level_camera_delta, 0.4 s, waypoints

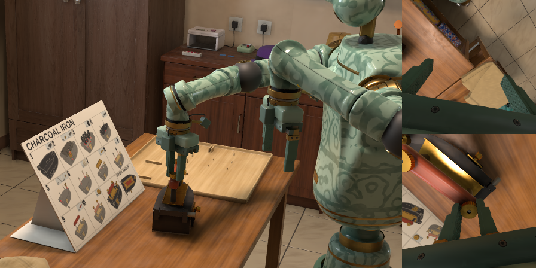R -25 692 1628, -1 100 0, 74 0 -67, 25. L 199 517 1350, 0 100 1, 29 1 -96, 110. Base. Camera 1635, 2 33 94, 100 -6 0

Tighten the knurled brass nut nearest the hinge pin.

R497500498498602499487 L499501500500501500500 B500500500
